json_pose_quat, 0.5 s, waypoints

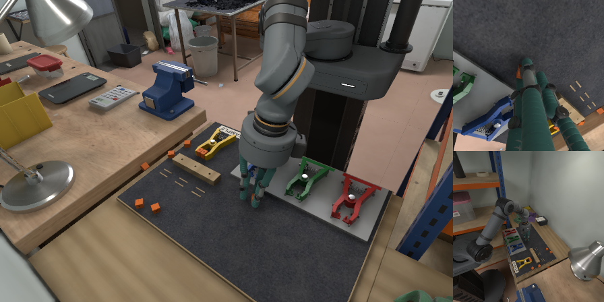R 558 43 45, 8 -15 -99, 100 1 8, 22. Base. Camera 902 261 529, -59 -48 -65, -59 81 -7
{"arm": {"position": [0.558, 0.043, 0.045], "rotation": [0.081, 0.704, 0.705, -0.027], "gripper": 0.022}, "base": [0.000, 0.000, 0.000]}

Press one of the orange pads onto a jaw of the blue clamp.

{"arm": {"position": [0.557, 0.048, 0.046], "rotation": [0.415, 0.645, 0.630, -0.120], "gripper": 0.009}}
